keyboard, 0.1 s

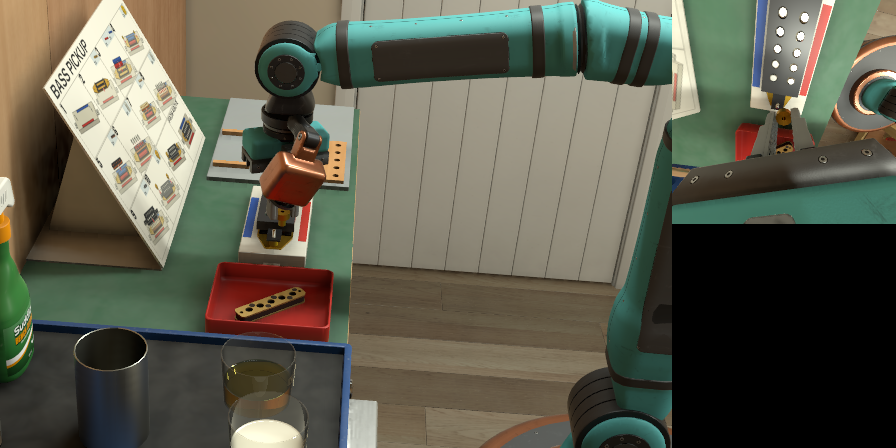R -25 774 1372, 0 100 0, 93 0 37, 20. Camera 858, 3 50 86, 100 -7 0

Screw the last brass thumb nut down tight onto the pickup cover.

> a1 q3 x20
